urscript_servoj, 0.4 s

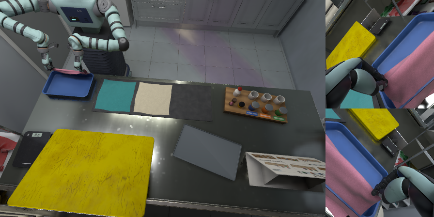R joints 105 61 -98 123 -147 79 -106, 492 -123 108, 0 0 -100, 100 0 0, 0, tips 10 44 99, 17 35 102, 3 50 104. L joints 70 45 -54 119 84 -120 117, 493 89 109, 0 1 -100, -100 0 0, 0, tips 15 -38 102, 19 -42 105, 4 -35 104. Torso joints 228. Base. Camera 1201 715 1055, -44 -3 -90, -9 100 1
servoj([1.8388, 1.0575, -1.7062, 2.1420, -2.5602, 1.3837, -1.8502]) # right
rq_move(255) # right
set_thumb([0.010, 0.044, 0.099]) # right
set_index([0.017, 0.035, 0.102]) # right
set_middle([0.003, 0.050, 0.104]) # right
servoj([1.2259, 0.7863, -0.9351, 2.0768, 1.4575, -2.0898, 2.0391]) # left
rq_move(255) # left
set_thumb([0.015, -0.038, 0.102]) # left
set_index([0.019, -0.042, 0.105]) # left
set_middle([0.004, -0.035, 0.104]) # left
set_torso([0.228])
set_base([0.000, 0.000, 0.0000])

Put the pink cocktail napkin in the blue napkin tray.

servoj([1.8032, 1.0225, -1.7069, 2.0385, -2.5529, 1.3258, -1.8804]) # right
set_thumb([0.016, 0.062, 0.089]) # right
set_index([0.015, 0.022, 0.094]) # right
set_middle([0.004, 0.042, 0.100]) # right
servoj([1.2020, 0.7560, -0.9236, 1.9781, 1.3691, -2.0057, 1.9226]) # left
set_thumb([0.017, -0.064, 0.087]) # left
set_index([0.014, -0.018, 0.092]) # left
set_middle([0.005, -0.027, 0.098]) # left
set_base([0.000, 0.000, -0.0001])
